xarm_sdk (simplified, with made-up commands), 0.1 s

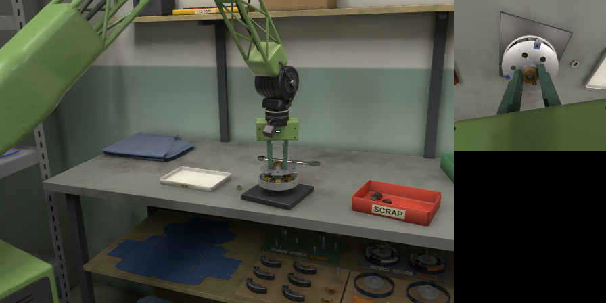R 893 -105 84, 0 0 -100, -50 87 0, 29. Base. Camera -145 -722 511, 76 58 -30, 60 -80 -4
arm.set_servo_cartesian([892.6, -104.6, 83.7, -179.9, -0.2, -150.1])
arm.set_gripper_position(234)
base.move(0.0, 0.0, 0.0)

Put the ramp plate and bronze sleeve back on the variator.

arm.set_servo_cartesian([892.5, -104.6, 75.4, -179.9, -0.1, -150.1])
arm.set_gripper_position(0)
